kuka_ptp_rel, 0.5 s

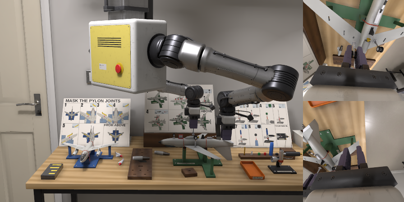R joints 61 63 -97 127 -121 73 -66, 342 -280 204, -1 0 -100, -71 -71 1, 19. L joints 59 11 -91 98 59 -87 -137, 399 -49 192, 0 0 -100, -70 -71 0, 13. Torso joints 692. Base. Camera -791 -967 643, 68 70 -21, 72 -69 0

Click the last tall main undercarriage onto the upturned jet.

L: PTP_REL {A1 -2.10, A2 -0.56, A3 -1.63, A4 -3.49, A5 -2.11, A6 3.03, A7 -1.45}
L: GRIP(0.0)
